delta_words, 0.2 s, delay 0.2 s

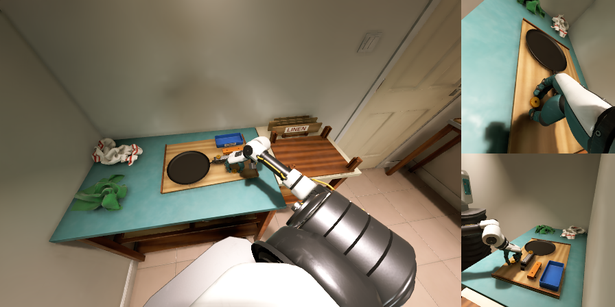R 25 664 485, -1 100 0, -98 -1 21, 32, tips 15 23 124, 23 71 125, 6 70 125, -10 41 65, -22 39 59. Base. Head -38 47. Camera 1493, 0 74 67, 100 -1 0

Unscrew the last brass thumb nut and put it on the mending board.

R up 24 away 1 cw 8 open 1t500499500i500500500m500501500r500500501l500500500 B500500500 E501500
